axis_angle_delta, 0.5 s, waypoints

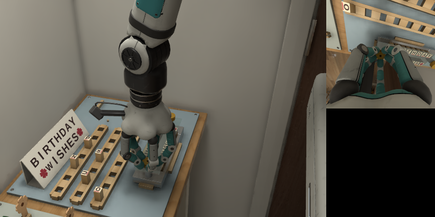R 445 -100 65, 0 0 -100, -63 -78 0, 21, tips 0 -18 147, 16 -5 147, 10 15 147, -12 15 147, -17 -6 147. Base. Camera 234 445 597, 25 -78 -57, -95 -31 0

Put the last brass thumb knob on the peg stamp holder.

position: -0.1 -0.1 -0.1; rotation: 0.00 0.00 -1.00 52.2; gripper: 0.6; thumb: 0.0 0.8 -0.3; index: -0.9 0.5 -0.5; middle: -0.4 -0.8 -0.4; ring: 0.4 -0.8 -0.4; little: 1.0 0.3 -0.5
base: 0.0 0.0 0.0
